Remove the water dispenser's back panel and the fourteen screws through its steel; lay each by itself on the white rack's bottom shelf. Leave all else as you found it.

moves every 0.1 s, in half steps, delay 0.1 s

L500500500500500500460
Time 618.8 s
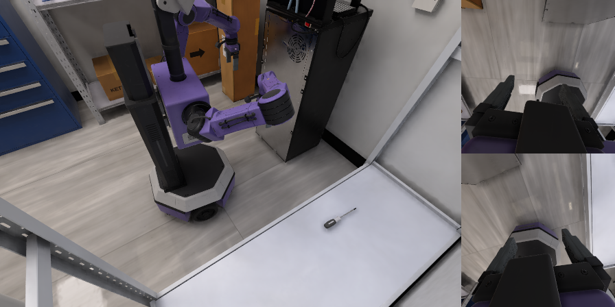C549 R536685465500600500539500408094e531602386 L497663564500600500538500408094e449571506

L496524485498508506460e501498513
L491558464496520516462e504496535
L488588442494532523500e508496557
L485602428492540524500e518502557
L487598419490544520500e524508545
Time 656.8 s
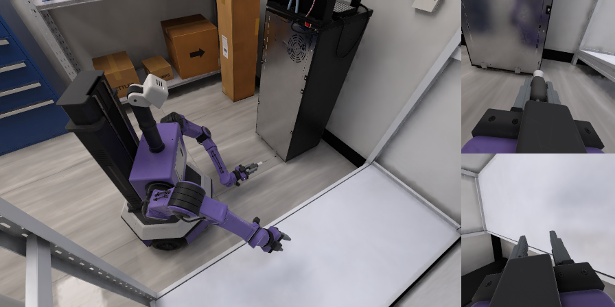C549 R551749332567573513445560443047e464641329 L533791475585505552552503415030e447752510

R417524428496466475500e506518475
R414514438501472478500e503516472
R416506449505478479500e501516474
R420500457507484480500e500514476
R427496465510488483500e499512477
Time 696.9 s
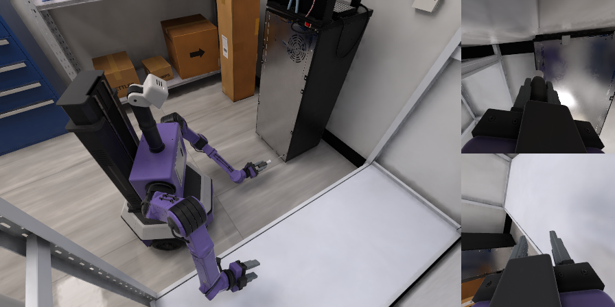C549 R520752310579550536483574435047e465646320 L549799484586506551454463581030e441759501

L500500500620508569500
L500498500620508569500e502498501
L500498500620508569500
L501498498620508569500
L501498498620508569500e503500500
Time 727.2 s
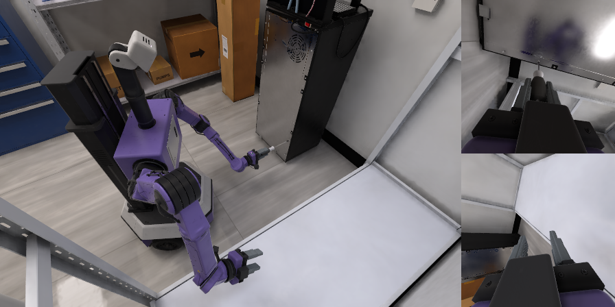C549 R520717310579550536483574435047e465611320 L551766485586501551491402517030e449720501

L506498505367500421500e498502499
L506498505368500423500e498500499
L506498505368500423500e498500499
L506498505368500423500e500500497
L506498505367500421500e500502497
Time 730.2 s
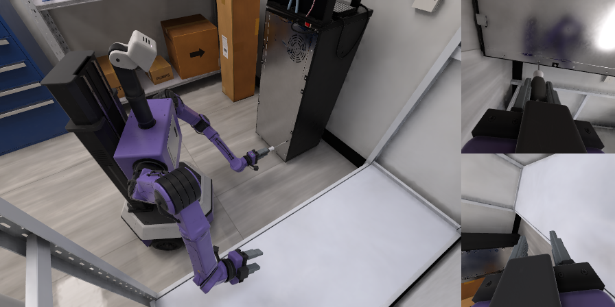C549 R520717310579550536483574435047e465611320 L550766485586501551502400498030e449719502

L500500500622500570500e504500498
L500500500620500569500
L500500500620500569500
L502498501620500569500e503498500
L502498501620500569500
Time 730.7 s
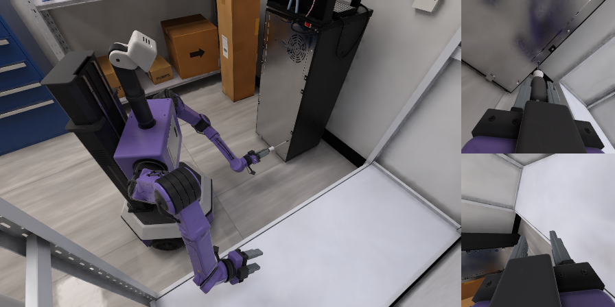C549 R520717310579550536483574435047e465612320 L550766485586500551545453424030e450719502

L502498501620500569500
L502498501617500567500e503498500
L503498502596500555500
L506498505570500540500
L505498504541500522500
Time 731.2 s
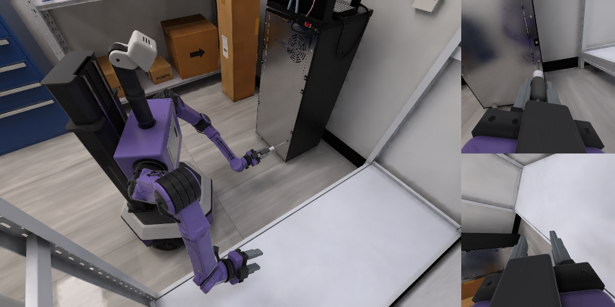C549 R520717310579550536483574435047e465612320 L550766485586500551546542422030e450718502

hold
hold
hold
hold
hold
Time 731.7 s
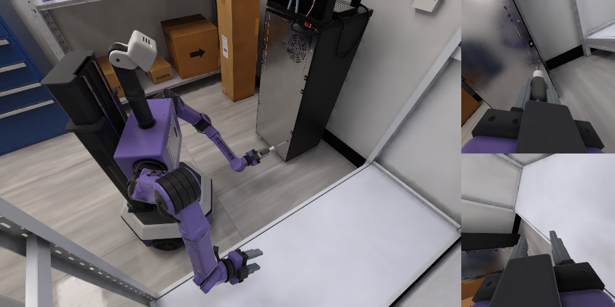C549 R520717310579550536483574435047e465612320 L550766485586500551541560431030e450718502

L505498504460498476500
L506498505421498453500e499504494
L506500505389498435500e496504495
L506500505376500426500e495504496
L506498505370500424500e497504498
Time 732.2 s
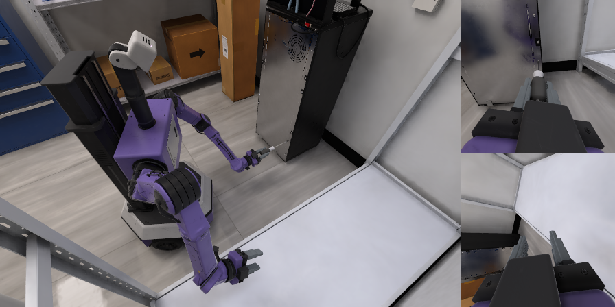C549 R520717310579550536483574435047e465612320 L551766485586500551550519416030e450719502

L506498505368500423500e497502498
L506498505367500421500e497502500
L505498506367500421500e498502499
L505498506367500421500e497502500
L505498506368500423500e497502500
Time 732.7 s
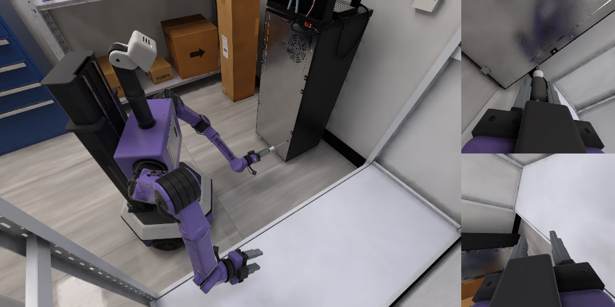C549 R520717310579550536483574435047e465612320 L550766485586500551534426443030e449720501

L506498505368500423500e498502499
L506498505367500421500e498502499
L506498505367500421500e498500499
L506498505367500421500e498500499
L506498505367500421500e500500497
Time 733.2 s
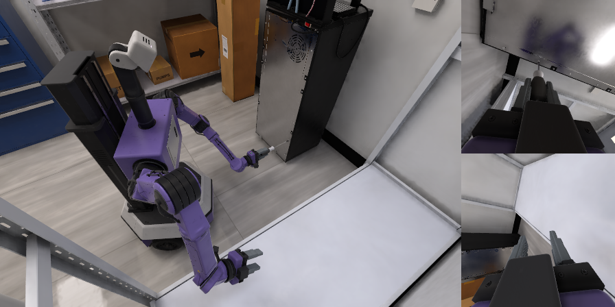C549 R520717310579550536483574435047e465612320 L550766485586500551485404525030e448720501

L506498505367500421500e498502499
L506498505368500423500e498502499
L506496505368500423500e498502499
L506496505368500423500e500500497
L506496505367500421500e500500497
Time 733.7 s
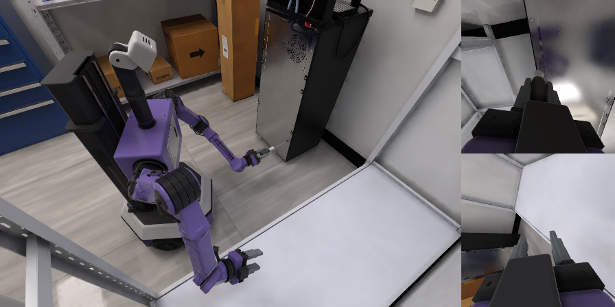C549 R520717310579550536483574435047e465612320 L550766485586500551451475584030e447721501

L506498505367500421500e501500496
L506498505367500421500e502500497
L506498505367500421500e501500498
L506496505375500427500e501502498
L502496501415500451500
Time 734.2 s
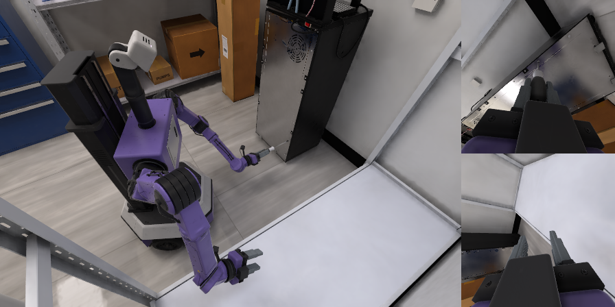C549 R520717310579550536483574435047e465611320 L550766485586500551464571561030e447721501

L498496499460500476500
L497498498502500501500
L498498499528500515500
L498498499560500533500
L500500500587500550500e500500500
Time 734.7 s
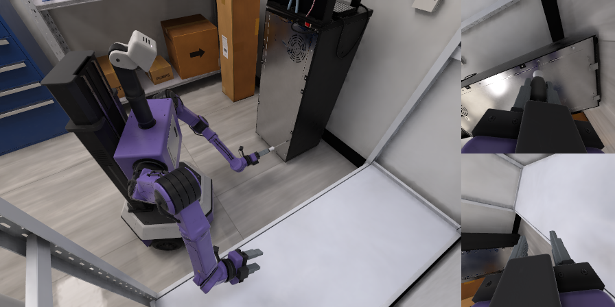C549 R520717310579550536483574435047e465612320 L550766485586500551471583548030e446721501

L500500500608500563500
L500500500617500567500
L499500502620500569500e502498501
L500498503620500569500
L499498502620500569500e500500500
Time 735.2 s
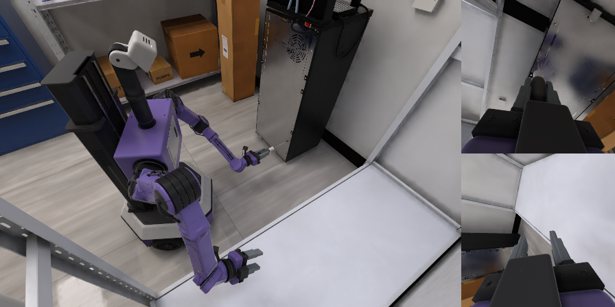C549 R520717310579550536483574435047e465612320 L550766485586500551450512585030e447721501

L500498500620500569500
L502498501620500569500e501500498
L502500501622500570500
L500500500622500570500
L499500502622500570500e503498500
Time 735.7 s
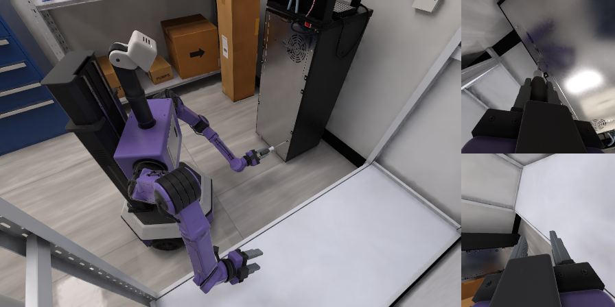C549 R520717310579550536483574435047e465612320 L550766485586501551466426558030e447721501

L499498502620500569500
L500498503620500569500e500500500
L500498500620500569500
L500498500622500570500
L500498500622500570500e504498498
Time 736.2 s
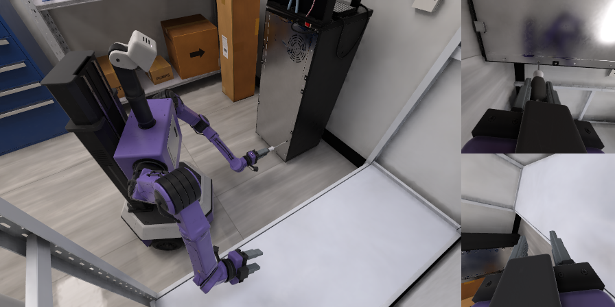C549 R520717310579550536483574435047e465612320 L550766485586501551512402481030e448720502

L502498501622500570500
L500500500620500569500
L500500500620500569500e503500500
L500498500620500569500
L502498501620500569500
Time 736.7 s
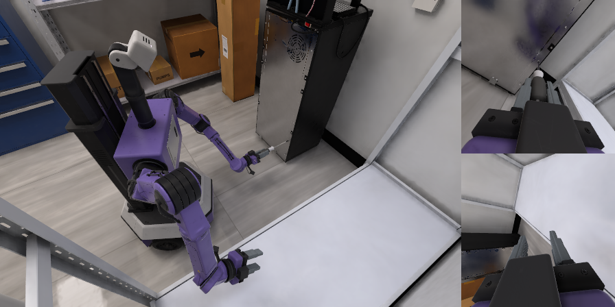C549 R520717310579550536483574435047e465611320 L550766485586500551547462421030e449719502

L500498500622500570500e503498500
L502498501617500567500
L503500502596500555500
L506500505570500540500
L505498504541500522500
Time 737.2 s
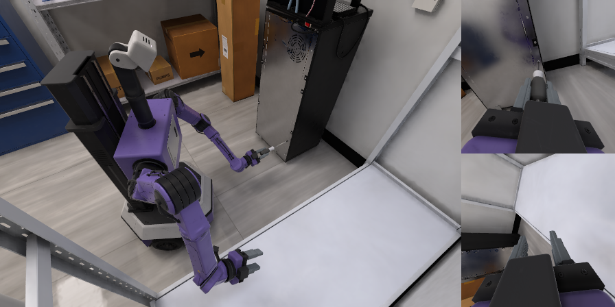C549 R520717310579550536483574435047e465611320 L550766485586500551545548424030e450719502

L505498504
hold
hold
hold
L505498504460500476500e495504496
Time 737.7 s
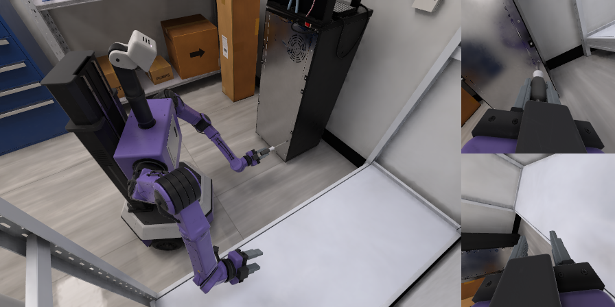C549 R520717310579550536483574435047e465611320 L550766485586500551541560431029e450718502

L506498505421500453500
L506498505387500434500
L506498505375500427500e497504498
L506498505370500424500e497504498
L506498505368500423500e494504498
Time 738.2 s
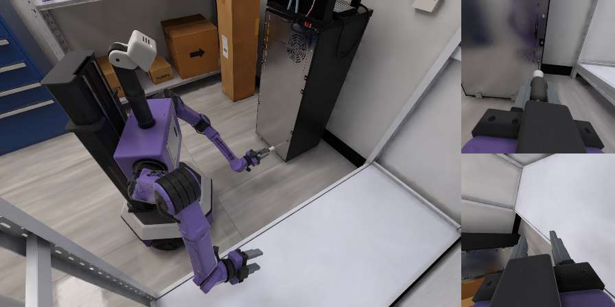C549 R520717310579550536483574435047e465611320 L550766485586500551551499414029e450719502

L506498505367500421500e497504498
L506498505367500421500e497502500
L506498505367500421500e498502499
L506498505368500423500e498500499
L506496505368500423500e498500499
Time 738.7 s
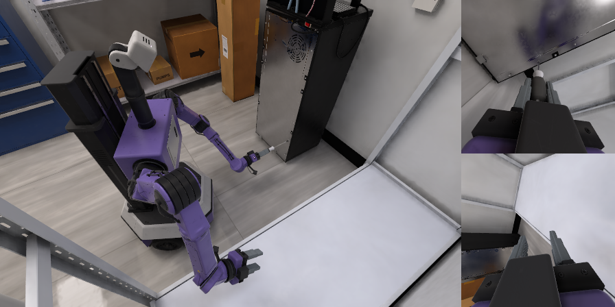C549 R520717310579550536483574435047e465612320 L550766485586500551526414457030e448720501

L506496505368500423500e498500499
L506498505367500421500e498502499
L506498505367500421500e498502499
L506498505367500421500e498502499
L506498505367500421500
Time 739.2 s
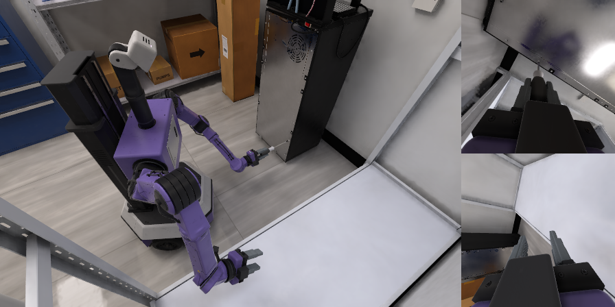C549 R520717310579550536483574435047e465612320 L550766485586500551476412541030e448721501

L506498505367500421500
L506498505367500421500e500500497
L506496505368500423500e498502499
L506496505368500423500e497502498
L506496505368500423500e500502497
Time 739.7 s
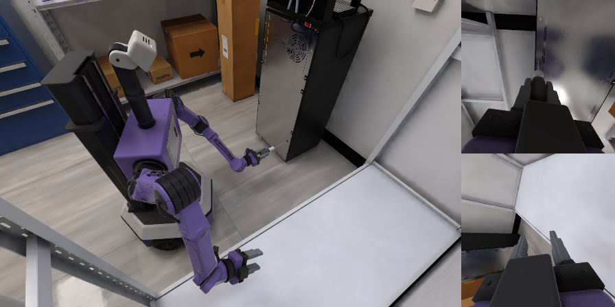C549 R520717310579550536483574435047e465611320 L550766485586500551449496586030e447721501

L506496505367500421500e500500497
L506498505367500421500e501500498
L506498505373500426500e501500498
L502498501
L497496500460500476500
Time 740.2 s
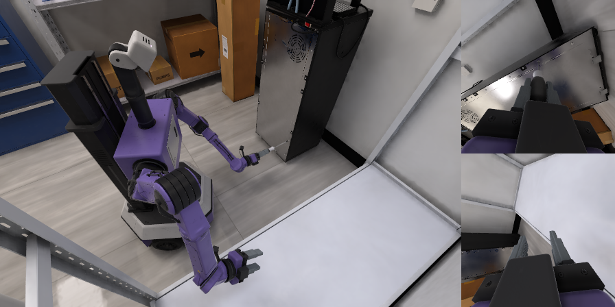C549 R520717310579550536483574435047e465612320 L550766485586500551471582549029e446721500

L496498499502500501500
L498498499528500515500
L498500499561500534500
L500500500587500550500e501502498
L500498500606500562500
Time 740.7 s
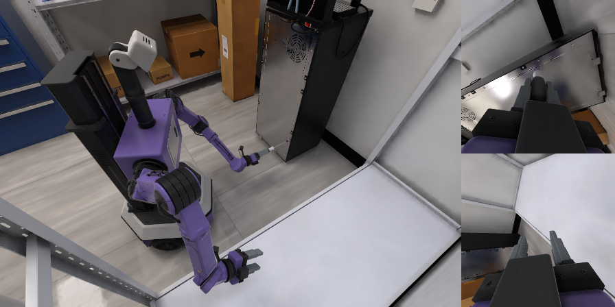C549 R520717310579550536483574435047e465611320 L550766485586500551466575557029e446721501

L500498500615500566500
L500498500620500569500e501500498
L502500501622500570500
L500498500622500570500
L500498500620500569500e501500498
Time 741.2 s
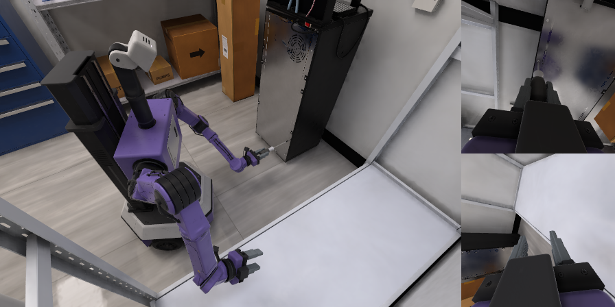C549 R520717310579550536483574435047e465611320 L550766485586501551449493586029e447721501

L500498503620500569500
L502500501620500569500
L500500500622500570500e503500500
L500498500622500570500
L499498502622500570500e500500500
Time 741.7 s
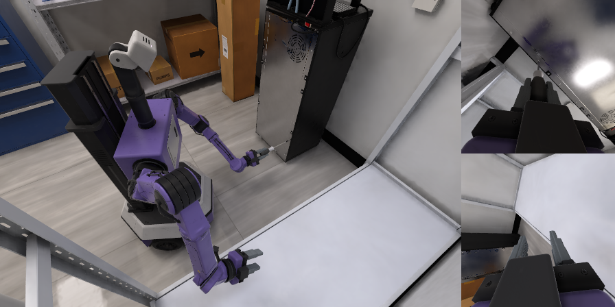C549 R520717310579550536483574435047e465612320 L550766485586501551474414545029e447721501

L500498503620500569500
L500500503620500569500
L500500503620500569500e503500500
L502498501622500570500
L500498500622500570500
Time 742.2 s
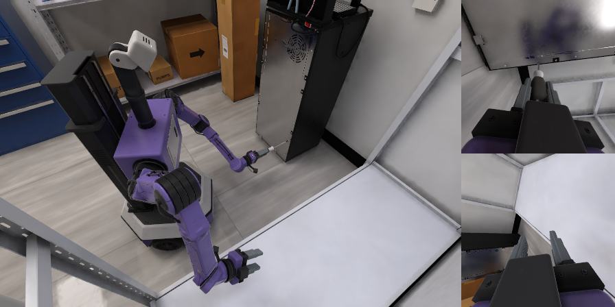C549 R520717310579550536483574435047e465612320 L550766485586500551521408466029e448720502

L500498500620500569500e503498500
L500498500620500569500
L500498500620500569500e501500498
L502498501622500570500
L502500501622500570500e501500498
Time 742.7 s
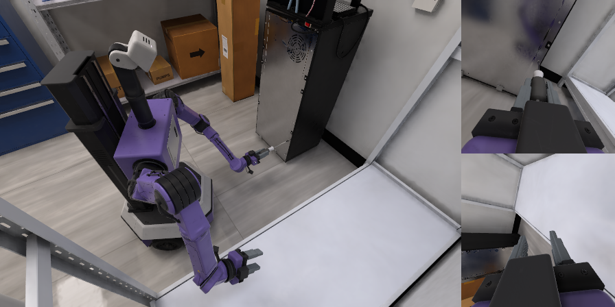C549 R520717310579550536483574435047e465611320 L550766485586501551550480416029e448720502

L502500501617500567500
L503500502596500555500
L506498505570500540500
L505498504541500522500
hold
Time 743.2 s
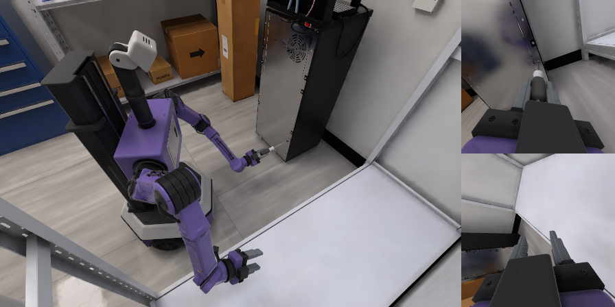C549 R520717310579550536483574435047e465612320 L550766485586500551543555428029e449719502

hold
hold
hold
L505498504460500476500e498502496
L506498505421500453500
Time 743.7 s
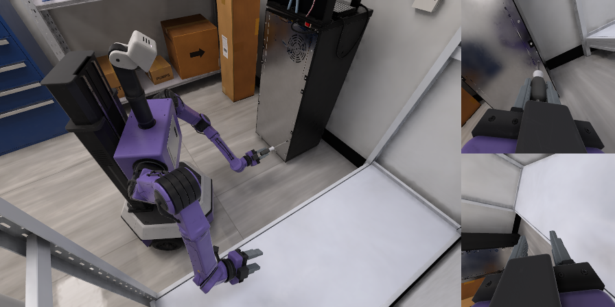C549 R520717310579550536483574435047e465612320 L550766485586500551541560431029e450719502

L506498505387498434500
L506498505375500427500e497504498
L506498505370500424500e497504498
L506498505368500423500e494504498
L506498505367500421500e497502498
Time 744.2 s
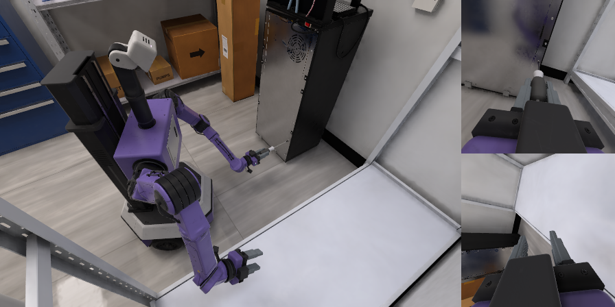C549 R520717310579550536483574435047e465612320 L550766485586500551550478416029e449720502

L506498505367500421500e498502499
L506498505367500421500e498502499
L506498505367500421500e498502499
L506496505368500423500e498500499
L506496505368500423500e498500499
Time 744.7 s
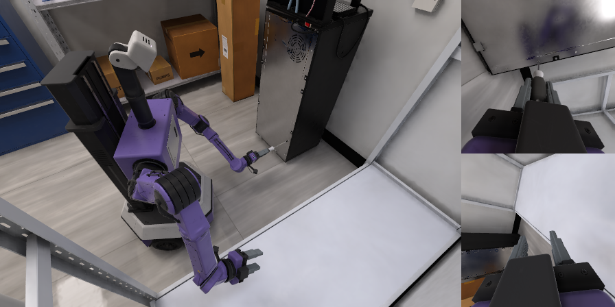C549 R520717310579550536483574435047e465612320 L550766485586500551516405473029e448720501

L506498505368500423500e498500499
L506498505367500421500e500502497
L506498505367500421500e501502498
L506496505367500421500e501500498
L506496505367500421500e501500498
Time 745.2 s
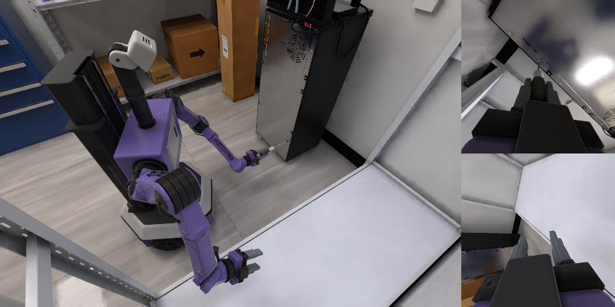C549 R520717310579550536483574435047e465612320 L550766485586500551467424556029e447721501

L506496505367500421500e500500497
L506498505367500421500e500502497
L506498505368498423500e501502496
L506498505368498423500e502502497
L506496505367500421500e501500498
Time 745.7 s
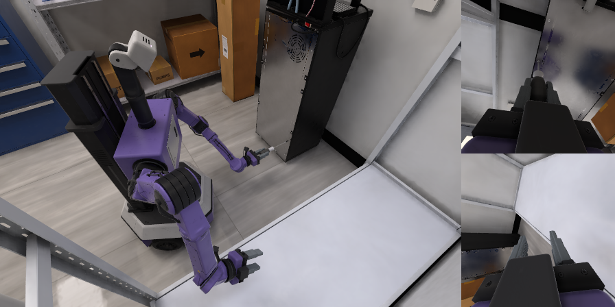C549 R520717310579550536483574435047e465612320 L550766485586500551449506586029e446721501

L506498505367500421500e501500498
L505498504375500427500e501500498
L502498501415500451500
L498498499460500476500
L497498498502500501500
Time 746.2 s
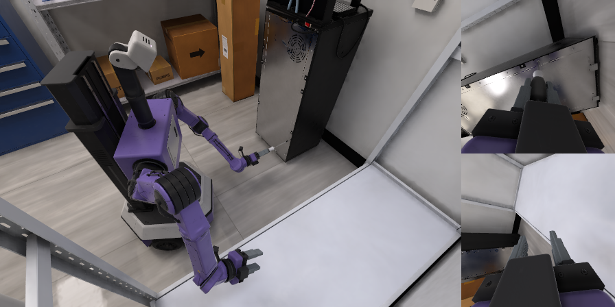C549 R520717310579550536483574435047e465611320 L550766485586500551475587543029e446722501

L498498499528500515500
L498498499560500533500
L500498500587500550500e498500499
L500500500608500563500
L500498500617500567500
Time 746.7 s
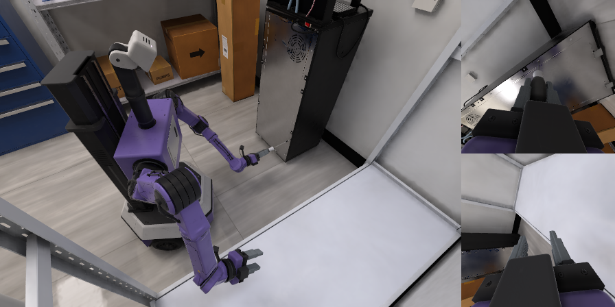C549 R520717310579550536483574435047e465612320 L550766485586501551460563567029e446721501

L500500500620500569500e501500498
L502500501620500569500
L502500501620500569500
L500498503620500569500e502500501
L500498503620500569500
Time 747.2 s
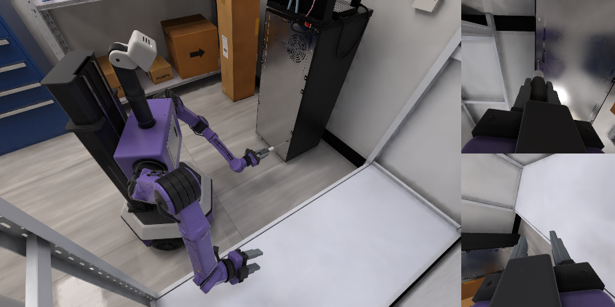C549 R520717310579550536483574435047e465612320 L550766484586500551451474583029e446721501

L499498502622500570500
L500498500622500570500e501500498
L500498500622500570500
L500498500620500569500
L502498501620500569500e501500498
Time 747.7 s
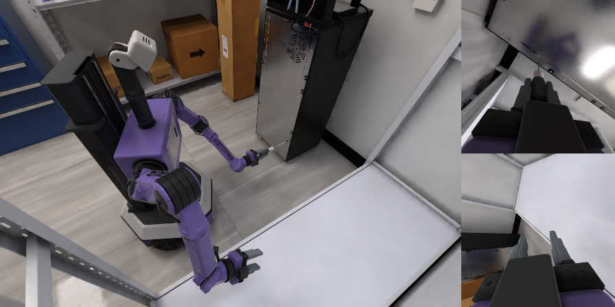C549 R520717310579550536483574435047e465611320 L549766485586501551479410537029e447721501

L500500500620500569500
L499500502620500569500
L500498503622500570500e503500500
L500498503622500570500
L500498500622500570500
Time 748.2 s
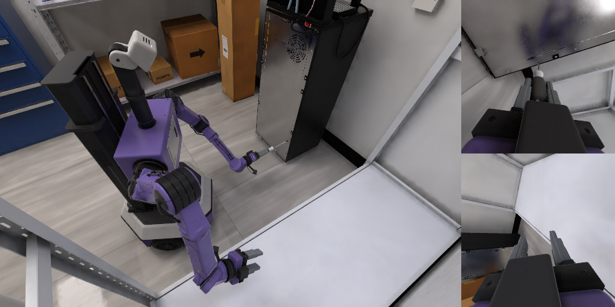C549 R520717310579550536483574435047e465612320 L550766485586501551530418451029e447720502

L500500500620500569500e502500497
L500498500620500569500
L502498501620500569500
L500498500622500570500e503498500
L502500501617500567500
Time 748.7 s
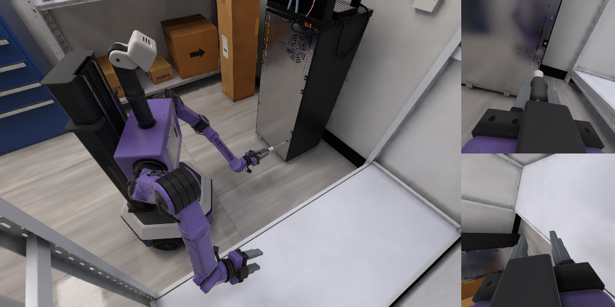C549 R520717310579550536483574435047e465611320 L549766485586501551551499414029e448720502

L503500502596500555500
L506500505571500539500
L505498504541500522500
hold
hold
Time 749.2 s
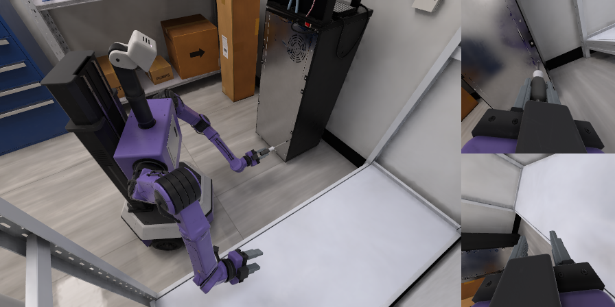C549 R520717310579550536483574435047e465611320 L550766485586500551541558430029e449719502

hold
hold
hold
L505498504460500476500e498504496
L506498505421500453500
L506498505387498434500e496506495
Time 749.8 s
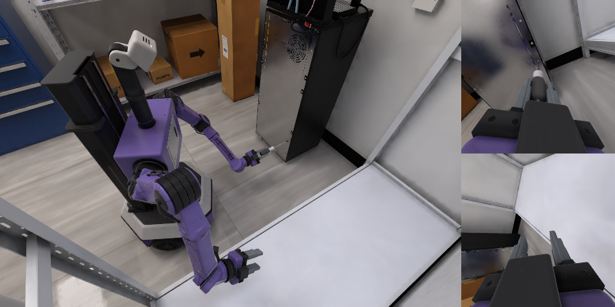C549 R520717310579550536483574435047e465611320 L550766485586500551544552426029e449719502

L506498505375500427500e497504498
L506498505370500424500e497504498
L506498505368500423500e498502499
L506498505367500421500e500502497
L506498505367500421500e498500499
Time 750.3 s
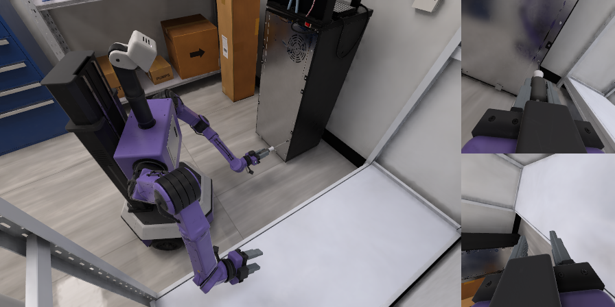C549 R520717310579550536483574435047e465612320 L550766485586500551547459422029e448720501

L506498505367500421500e498500499
L506498505368500423500e498500499
L506498505368500423500e498500499
L506498505367500421500
L506498505367500421500
